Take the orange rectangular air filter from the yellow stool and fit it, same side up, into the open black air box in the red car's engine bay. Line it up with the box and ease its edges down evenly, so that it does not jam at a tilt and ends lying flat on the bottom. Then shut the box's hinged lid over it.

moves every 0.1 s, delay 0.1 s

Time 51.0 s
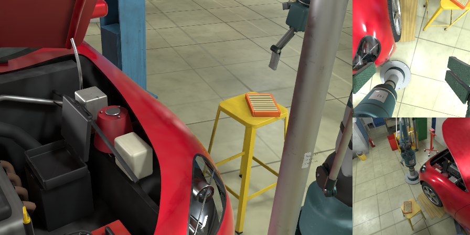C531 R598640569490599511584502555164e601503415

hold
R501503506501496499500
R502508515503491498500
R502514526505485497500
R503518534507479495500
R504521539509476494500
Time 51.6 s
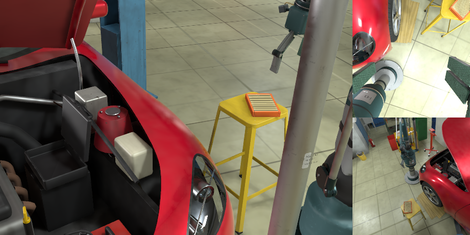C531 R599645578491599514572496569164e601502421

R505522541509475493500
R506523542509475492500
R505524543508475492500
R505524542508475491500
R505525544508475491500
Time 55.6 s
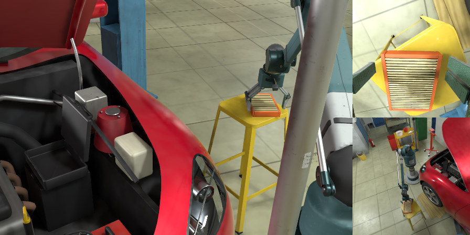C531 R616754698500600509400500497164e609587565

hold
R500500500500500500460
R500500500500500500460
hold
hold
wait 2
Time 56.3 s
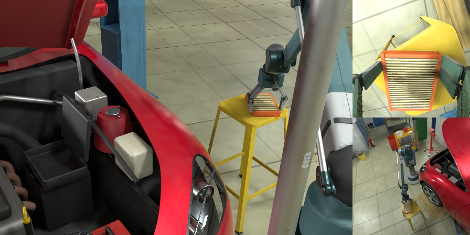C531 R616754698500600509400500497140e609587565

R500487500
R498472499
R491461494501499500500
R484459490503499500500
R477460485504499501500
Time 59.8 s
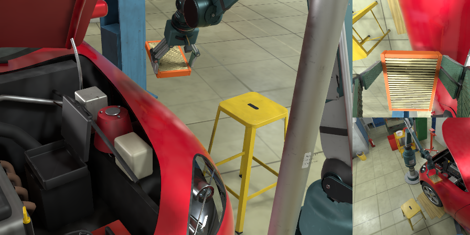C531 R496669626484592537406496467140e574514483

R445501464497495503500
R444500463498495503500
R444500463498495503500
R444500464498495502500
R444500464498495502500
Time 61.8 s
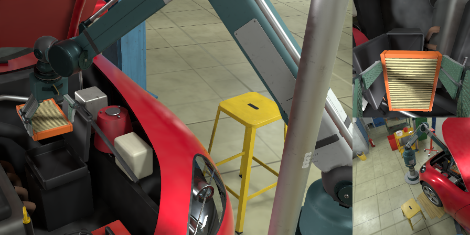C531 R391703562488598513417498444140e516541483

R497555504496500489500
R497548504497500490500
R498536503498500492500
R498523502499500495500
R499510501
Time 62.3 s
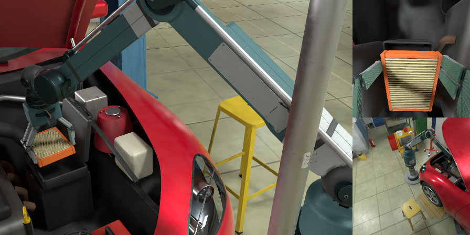C531 R390729564507600507418510444140e497565493

hold
hold
R500500500
R501501500
R502507502
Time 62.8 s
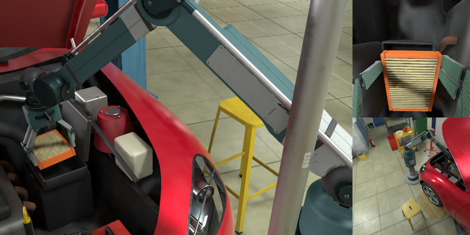C531 R390731564508599507418510444140e496568494

R504514504499500500500
R504518505499501500500
R504518504
R503515502
R501513502
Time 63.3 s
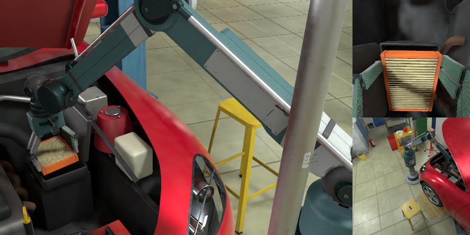C531 R392739566508600505418510444140e494572496

R500511501
R500511500
R500510500
R500509500
R500505500
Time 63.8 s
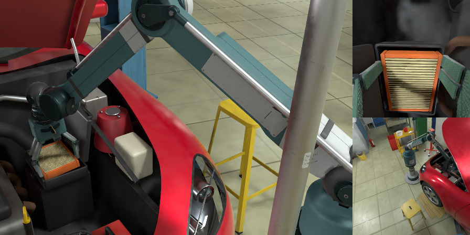C531 R392746567508599506418510444140e492576498

hold
hold
R501501500499500500510
R501501500499500500505
hold
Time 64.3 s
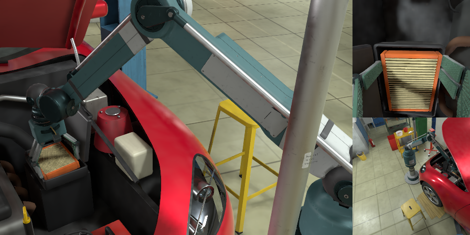C531 R392747566508600506418510444140e492577498

hold
hold
R501499501
hold
hold
R499487500
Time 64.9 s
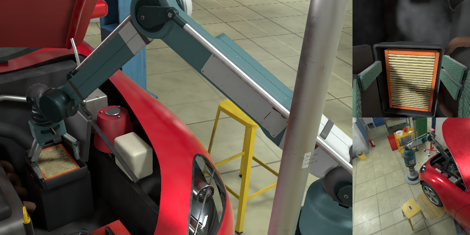C531 R392747566508600505418510444144e492577498

R498473499500500501490
R498461497500500502500
R498456497500500503466
R503452498500500507500
R507450500499501511460
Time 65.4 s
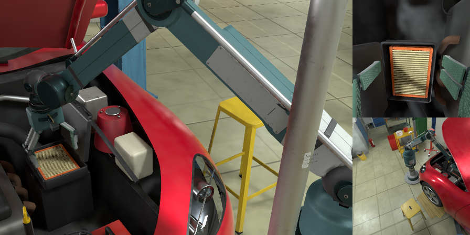C531 R391732565506600505417508444145e497567495

R511449501499501513460
R512451502499501513460
R516452503499501514473
R520454506499501514471
R526457509499500513500
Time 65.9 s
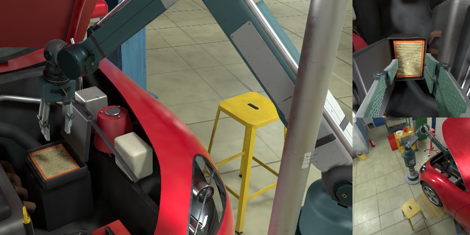C531 R396704566484599504417489446065e517543489

R532463512499500512494
R539473515499500511500
R543484518500500509500
R541497520500500507500
R534507519500500505500
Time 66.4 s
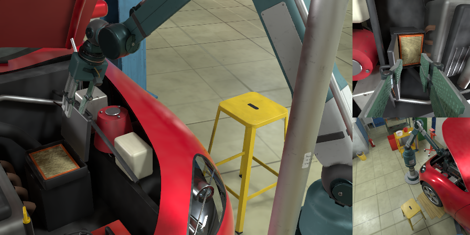C531 R415687573463593504421471446046e540527485

R515520513500500502500
R497528506500500500500
R489527502
R492519500
R495509500
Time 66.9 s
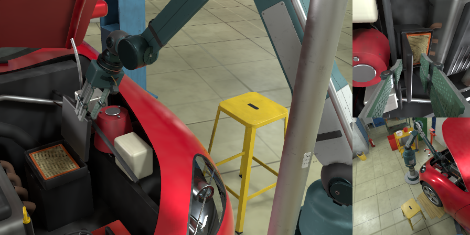C531 R422697579458591504423466446046e540530492

hold
hold
hold
R489499492501500500500
R478498484502501500500
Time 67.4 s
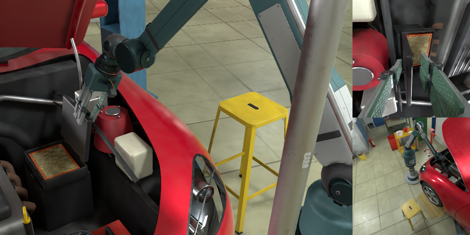C531 R420700579459591504423467446046e538531493

R470499478503501499500
R467502475503500499500
R463508472502500499500
R463513473502501500500
R464519474503501500500
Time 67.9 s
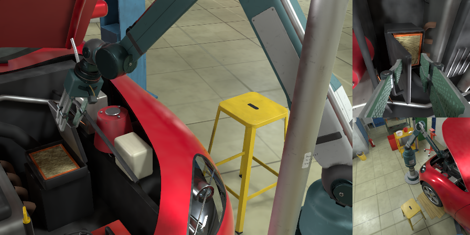C531 R405701567461591509421471445046e530533487

R467524475503500500500
R470530477502500500500
R474533480502500500500
R478536483502500499500
R482538486502500499500
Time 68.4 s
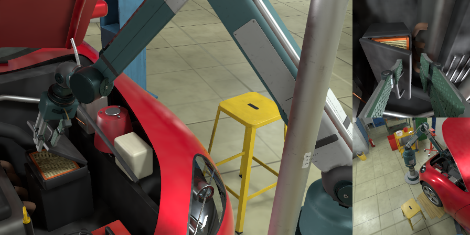C531 R387715555462591514421475445046e514543484

R487536490502500499500
R492533493
R495527495501500500500
R497522497
R498515499501500499500
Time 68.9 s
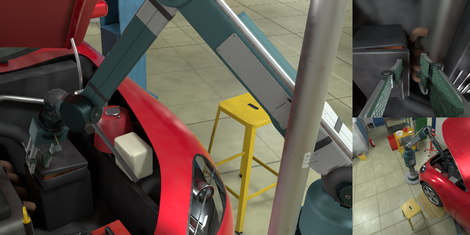C531 R380734550463591518420478444046e502555485

R499511500
R500506499
hold
R500502500
hold
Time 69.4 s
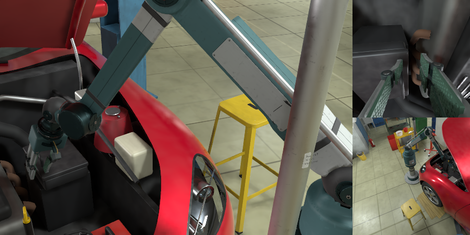C531 R379739549463591519420480444046e499558486

R501500500
R505489498
R510475496499501500521
R517462495
R522455495500500500540
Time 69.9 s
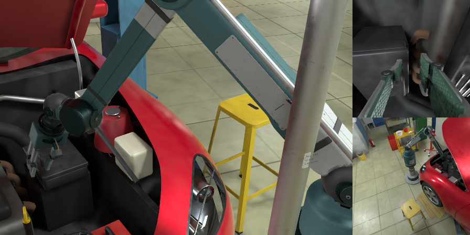C531 R382733548464591519420480444046e502554484

R526452496500499501540
R527454498500500501540
R526457499500500500540
R524461499500500500540
R519471500500500500540
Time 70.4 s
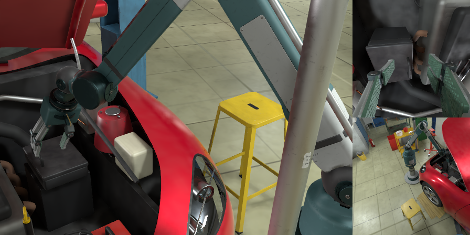C531 R395709546463591518420479444086e521535477

R513480500500500500540
R506490500500500500540
R502496500501500500540
R499500500501500500540
R500500499500500500538
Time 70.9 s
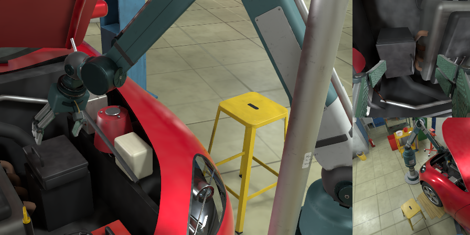C531 R401699546463591519420479444126e529528474

hold
R500500500
hold
hold
hold
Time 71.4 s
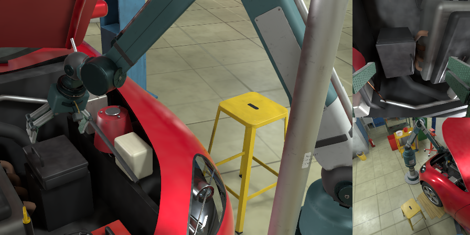C531 R401699546463591519420479444164e529528473

hold
hold
hold
hold
hold
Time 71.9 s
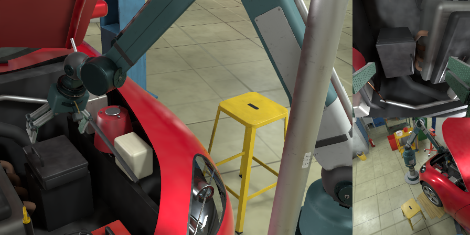C531 R401699546463591519420479444164e529528473

hold
hold
hold
hold
hold
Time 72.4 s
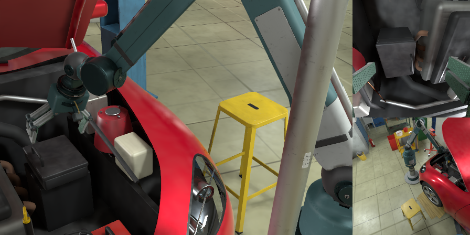C531 R401699546463591519420479444164e529528473

done
